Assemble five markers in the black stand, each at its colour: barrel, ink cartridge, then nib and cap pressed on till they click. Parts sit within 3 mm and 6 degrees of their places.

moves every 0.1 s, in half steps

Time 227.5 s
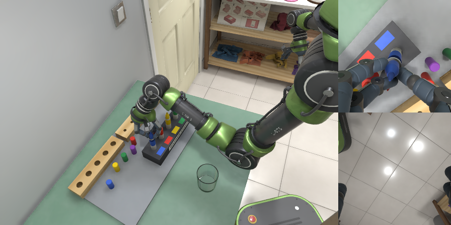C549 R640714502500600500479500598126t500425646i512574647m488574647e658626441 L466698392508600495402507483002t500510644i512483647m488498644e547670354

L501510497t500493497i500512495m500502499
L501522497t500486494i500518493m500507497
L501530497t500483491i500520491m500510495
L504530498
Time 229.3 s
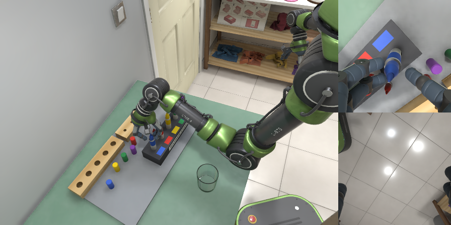C549 R640714502500600500479500598126t500425646i512574647m488574647e658626441 L465701392508600495402507483028t500524646i512478647m488481647e548670353

L503456501t500499500
L504446521
L505446547501500502500t500495500i500504500m500502500
L505474582504500503500t500495498i500505498m500504499
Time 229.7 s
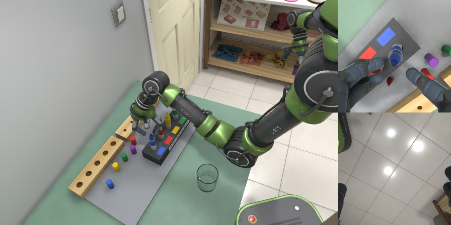C549 R641714502500600500479500598126t500425646i512574647m488574647e658626441 L466694395508600495402507483028t500523646i512478647m488478647e545669356

L507508608504500504500t500497500i500503500m500503500
L509538625504500504500t500494498i500505498m500504499
L509554632504500504500t500501500i500499500m500499500
L510564629504500504500t500501500i500499500m500499500
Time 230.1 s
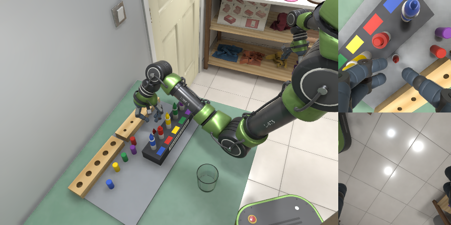C549 R640714502500600500479500598126t500425646i512574647m488574647e658626441 L466697414506600497402505483019t500518644i512482646m488482646e543666364

L509570627504500504500t500502501i500498501m500499501
L509572614506500504500
L509570600506500504500
L508558574
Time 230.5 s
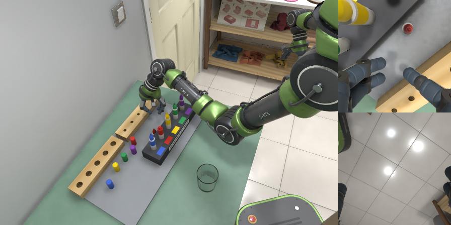C549 R640714502500600500479500598126t500425646i512574647m488574647e658626441 L467709433504600499402504483022t500520645i512480647m488481647e540662372

L506544553
L503526530
hold
hold
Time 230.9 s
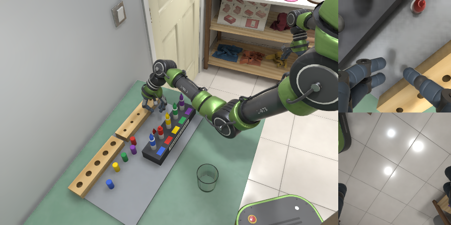C549 R640714502500600500479500598126t500425646i512574647m488574647e658626441 L468715440503600500402503483022t500520645i512480647m488481647e539660376

hold
hold
L503488496
L504474496
L506452490
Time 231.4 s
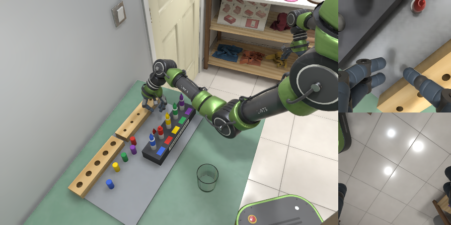C549 R640714502500600500479500598126t500425646i512574647m488574647e658626441 L468714440503600501402503483022t500520645i512480647m488481647e539660376

L511432486
L521414470
L531402455
L543404438
